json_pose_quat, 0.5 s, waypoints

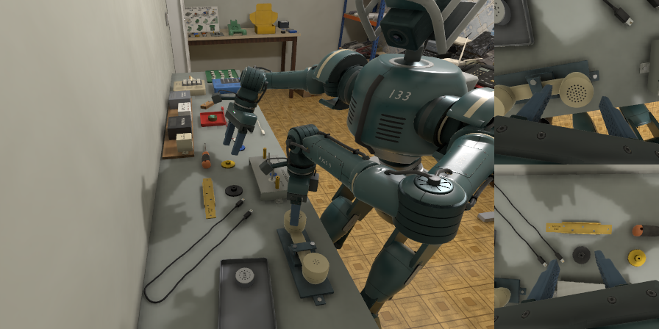R 416 -247 175, 35 -1 -94, -4 -100 0, 58. L 353 18 98, 1 -1 -100, -64 -77 0, 76. Base. Camera 740 518 629, -38 -76 -53, -89 45 -1
{"right": {"position": [0.416, -0.247, 0.175], "rotation": [0.004, 0.984, -0.019, 0.178], "gripper": 0.058}, "left": {"position": [0.353, 0.018, 0.098], "rotation": [0.004, 0.940, -0.341, 0.005], "gripper": 0.076}, "base": [0.000, 0.000, 0.000]}

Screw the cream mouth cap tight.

{"left": {"position": [0.339, 0.045, 0.146], "rotation": [0.030, 0.970, -0.230, 0.068]}}
